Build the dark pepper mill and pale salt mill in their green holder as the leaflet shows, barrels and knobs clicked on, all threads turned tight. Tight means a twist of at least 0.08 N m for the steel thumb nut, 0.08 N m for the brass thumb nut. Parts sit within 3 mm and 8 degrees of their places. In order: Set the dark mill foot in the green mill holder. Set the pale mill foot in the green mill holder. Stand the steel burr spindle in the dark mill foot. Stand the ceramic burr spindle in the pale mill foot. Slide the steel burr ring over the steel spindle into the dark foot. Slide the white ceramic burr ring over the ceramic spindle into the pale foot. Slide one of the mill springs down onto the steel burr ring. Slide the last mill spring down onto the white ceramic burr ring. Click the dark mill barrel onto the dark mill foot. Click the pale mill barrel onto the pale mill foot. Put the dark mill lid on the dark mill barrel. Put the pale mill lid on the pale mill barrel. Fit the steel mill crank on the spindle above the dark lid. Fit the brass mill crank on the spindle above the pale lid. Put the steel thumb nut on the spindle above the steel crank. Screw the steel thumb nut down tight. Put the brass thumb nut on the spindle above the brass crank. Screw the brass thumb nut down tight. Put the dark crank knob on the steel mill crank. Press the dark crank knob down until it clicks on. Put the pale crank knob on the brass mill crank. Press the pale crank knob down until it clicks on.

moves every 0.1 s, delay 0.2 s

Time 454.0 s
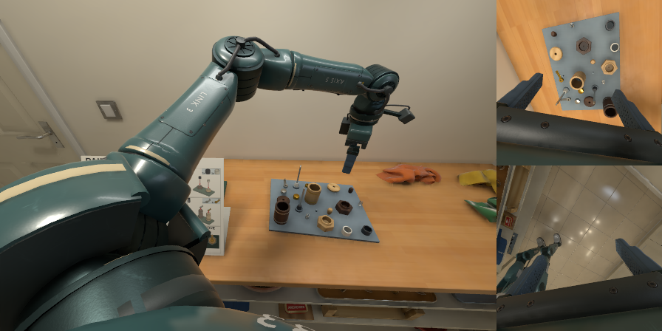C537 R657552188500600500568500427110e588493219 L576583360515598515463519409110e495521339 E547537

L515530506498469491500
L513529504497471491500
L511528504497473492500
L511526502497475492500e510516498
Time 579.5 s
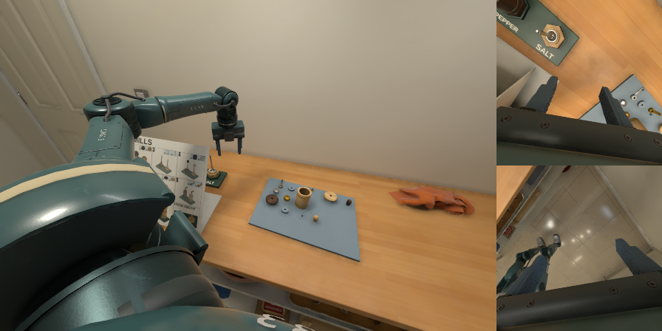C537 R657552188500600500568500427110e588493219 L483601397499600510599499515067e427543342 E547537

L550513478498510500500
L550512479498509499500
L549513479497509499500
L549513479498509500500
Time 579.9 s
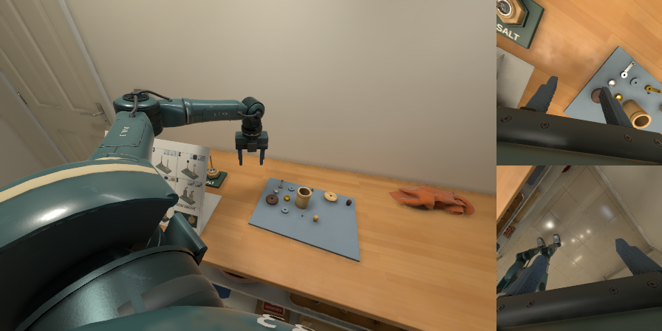C537 R657552188500600500568500427110e588493219 L504607388500600507600499501067e440542347 E547537

L549513479498510500500
L549513479498510500500
L549512479498509500500e544504502
L547512480498509500500e542504498
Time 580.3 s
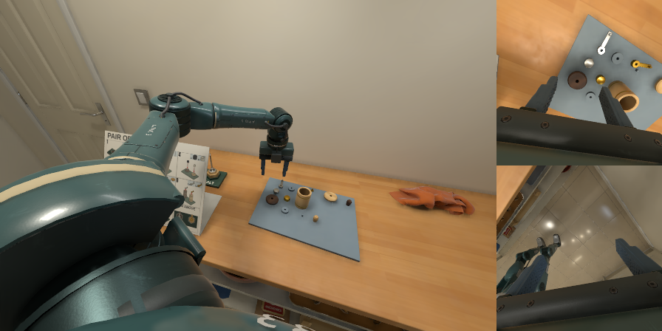C537 R657552188500600500568500427110e588493219 L528613378501600503599499485067e460545350 E547537

L543511482499508500500e540505496
L532509486499506500500
L521505490499504500500
L510502496
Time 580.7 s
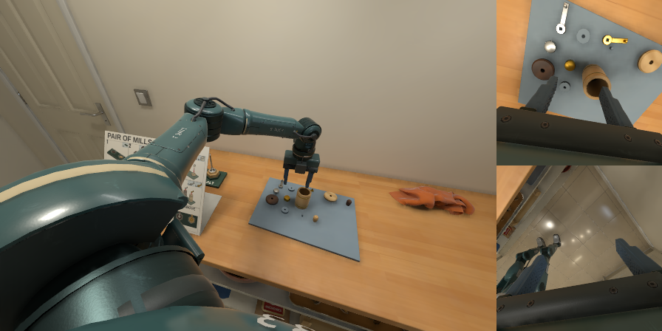C537 R657552188500600500568500427110e588493219 L545618370501600501597499474067e474547349 E547537

hold
L500500500
L500500500
L500501500
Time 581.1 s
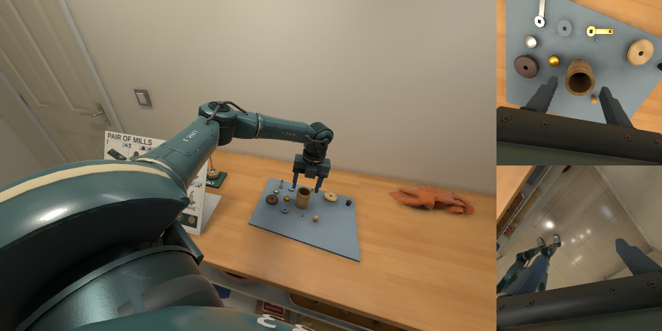C537 R657552188500600500568500427110e589493219 L551619367501600500596499471067e480548348 E547537

L500505500
L500511500
L500517500
L500521500
L500519499
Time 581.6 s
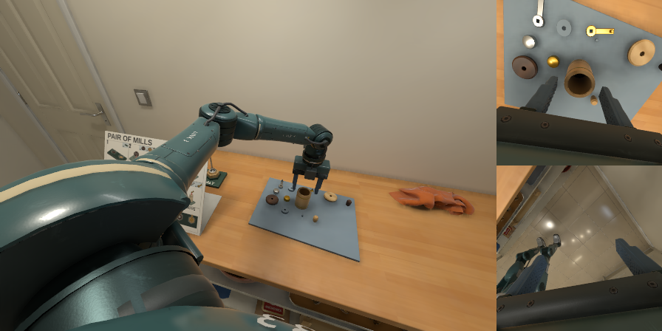C537 R657552188500600500568500427110e589493219 L551622367501600500596499471067e480550348 E547537

L499514500
L500508500
L500504500
hold
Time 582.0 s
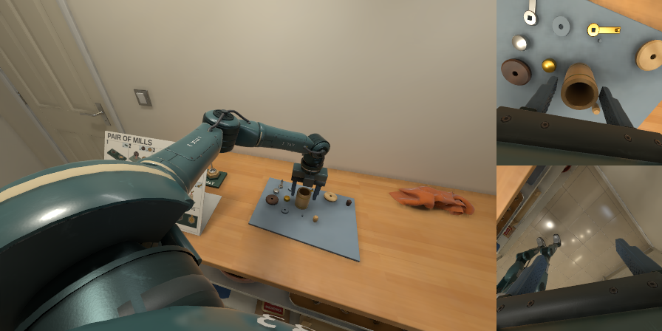C537 R657552188500600500568500427110e589493219 L551629367501600500596499471067e481553348 E547537

hold
L500500500500500500475
hold
hold
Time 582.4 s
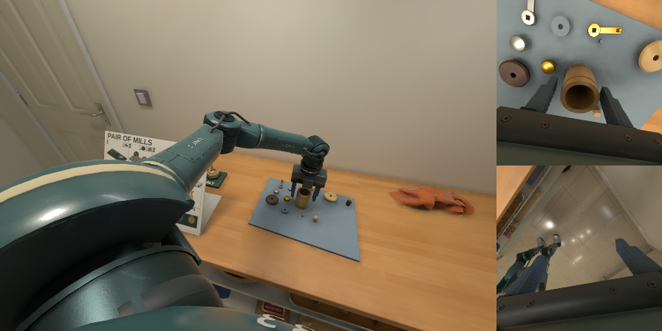C537 R657552188500600500568500427110e589493219 L551630367501600500596499471066e481553347 E547537

hold
hold
hold
hold
L500500500500500500490
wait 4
L500493500
L498483501
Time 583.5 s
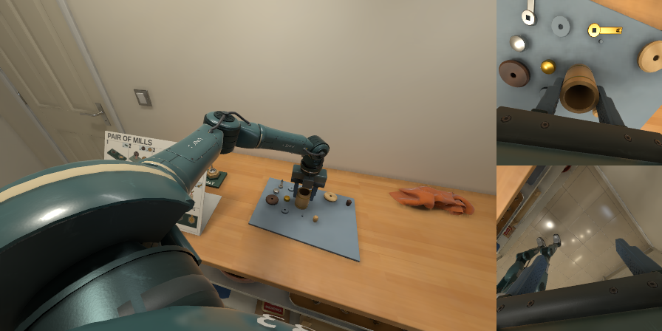C537 R657552188500600500568500427110e589493219 L551630367501600500596499471050e481553347 E547537

L492471504
L484465508
L473467513
L462474517
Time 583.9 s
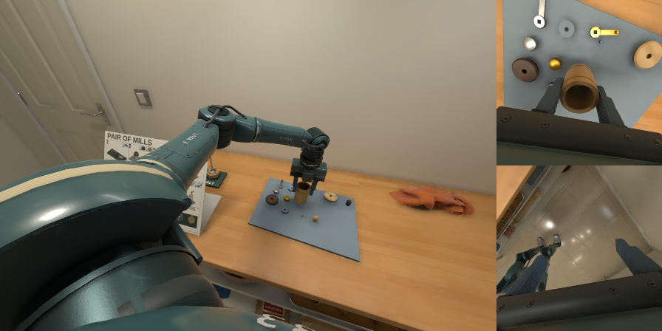C537 R657553188500600500568500427110e588493219 L549621368501600500596499471050e479550348 E547537

L455482520
L453486522500500501500
L453487522
L454487521
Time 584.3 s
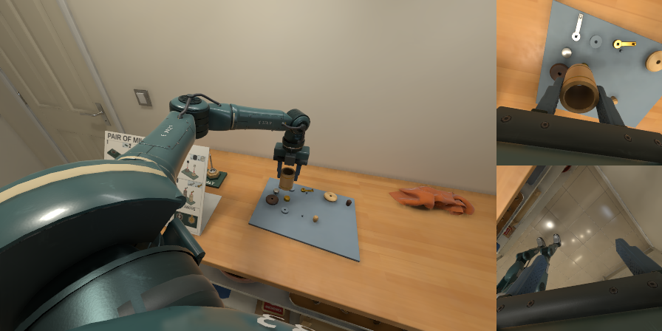C537 R657552188500600500568500427110e589493219 L530611377501600500596499471050e460544350 E547537

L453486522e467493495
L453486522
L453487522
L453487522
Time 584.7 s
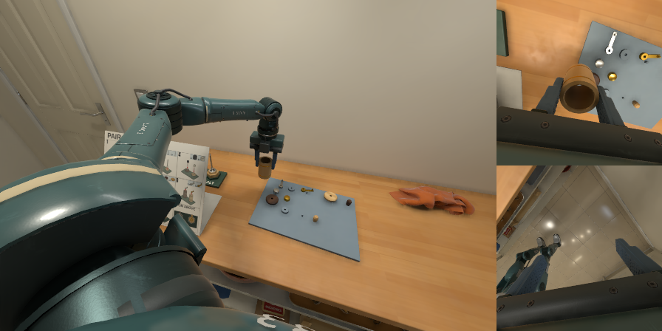C537 R657552188500600500568500427110e589492219 L512605385501600500596499471050e449542349 E547537

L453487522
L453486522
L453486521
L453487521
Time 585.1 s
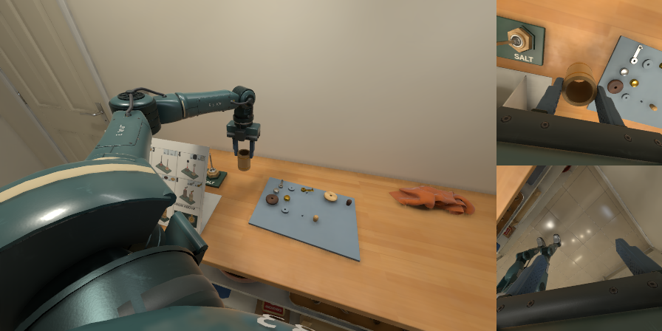C537 R657552188500600500568500427110e588493219 L493599395501600500596499471042e437542346 E547537

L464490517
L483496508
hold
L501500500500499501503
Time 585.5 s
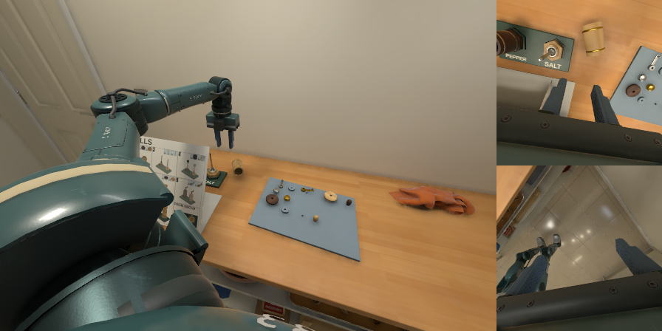C537 R657552188500600500568500427110e589493219 L476595402501600500596499471040e430542343 E547537

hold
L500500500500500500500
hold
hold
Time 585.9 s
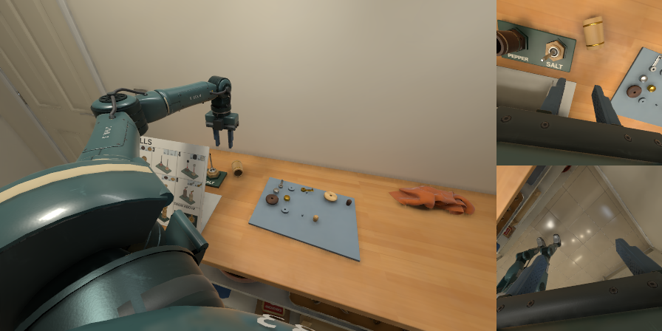C537 R657552188500600500568500427110e588493219 L476595403500600500596500472043e430542343 E547537

L500500500499503500530
L500501500498506500500
L500502499497511501500
L499502499496515502500
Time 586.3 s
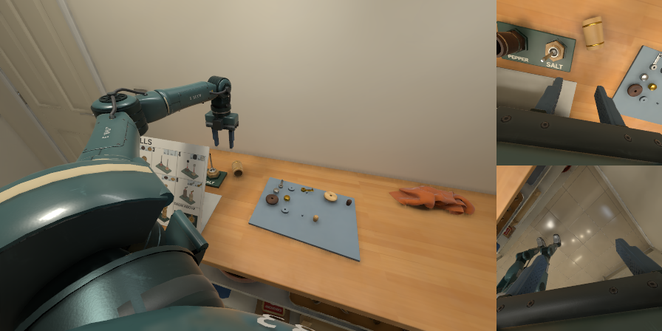C537 R657552188500600500568500427110e588493219 L475595402500600499595499468056e430542343 E547537

L499502499496517502500
L500503499496518502500
L499503499496519503500
L498503499496519503500
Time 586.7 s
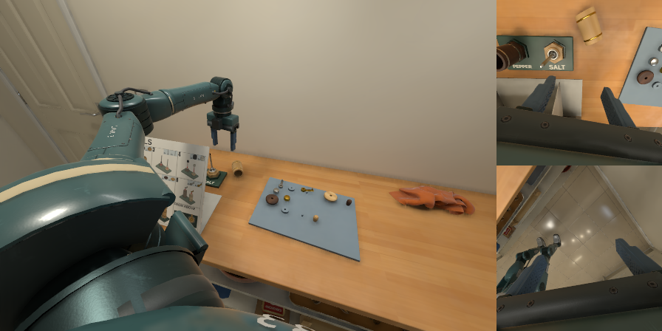C537 R657552188500600500568500427110e588493219 L475596402497600493584499446073e433542344 E547537

L499503499496519503500
L499502499496519504500
L498502500497518504500
L498502500497518504500
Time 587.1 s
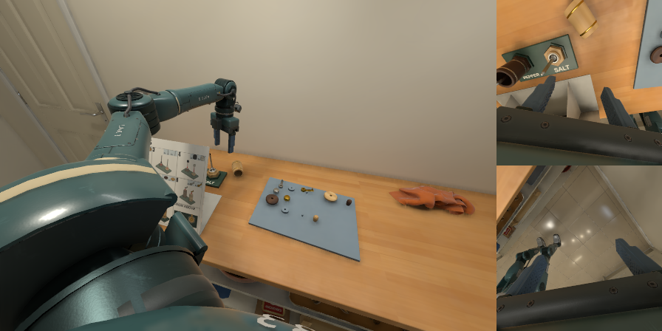C537 R657552188500600500568500427110e588493219 L475597402491599490568499427073e436542345 E547537

L498503500497519505500
L499503501498519505500
L499503501498519505500
L498502501498519505500
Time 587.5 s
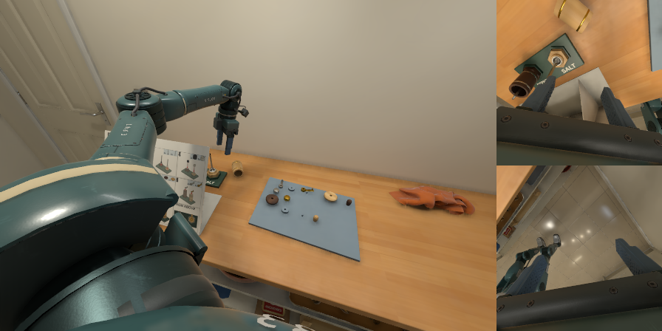C537 R657552188500600500568500427110e588493219 L474598402481598490545500411073e440542347 E547537

L498502500498518505500
L498502501499518505500
L499503501499519505500
L499502502499519505500
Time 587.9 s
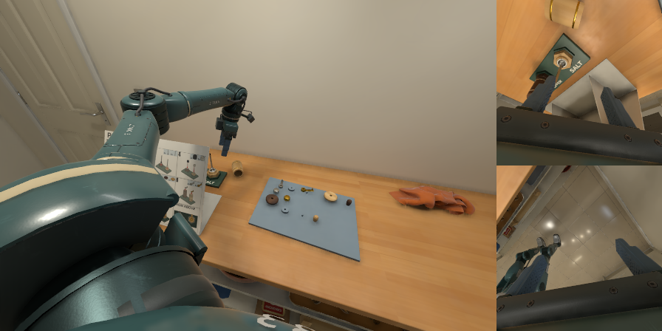C537 R657552188500600500568500427110e588493219 L473599402472596494520500402073e441542347 E547537

L499502502500519505500e498497499
L499502502501519504500
L499502501501518504500
L499502502501518505500
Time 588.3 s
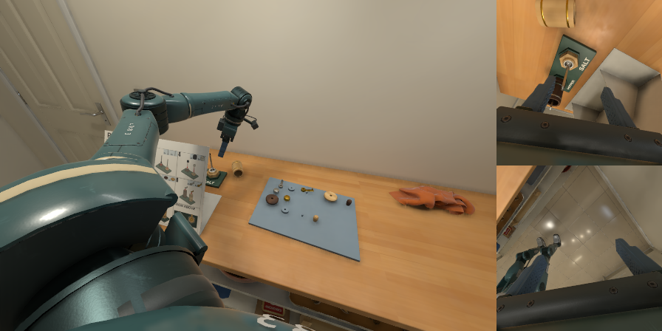C537 R657552188500600500568500427110e588493219 L473600403464593504488500401073e440541347 E547537

L499502503501519505500
L500503503501519505500
L500503502502518505500
L500502502503518504500
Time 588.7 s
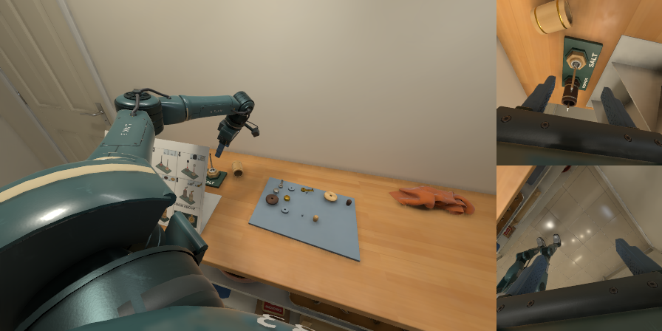C537 R657552188500600500568500427110e588493219 L472601404460591515464500407073e439542346 E547537

L500502502503519504500
L501502502503519504500
L501502503503519504500
L501502503503519504500
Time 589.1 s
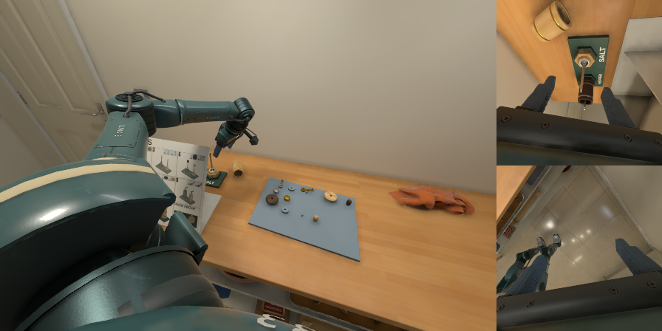C537 R657552188500600500568500427110e588493219 L473602405461587530440500420073e435542345 E547537

L501502502504518503500
L501503502504518503500
L501502502504518503500
L502502502503517502500
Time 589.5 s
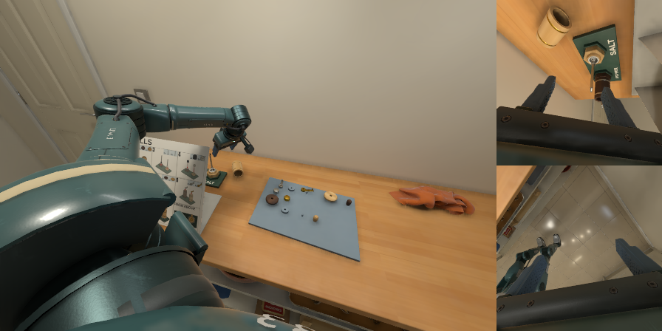C537 R657552188500600500568500427110e588493219 L473603406467583545421501439073e429543343 E547537

L502501502503513501500
L501501501502508501500
hold
L501500500500501500500
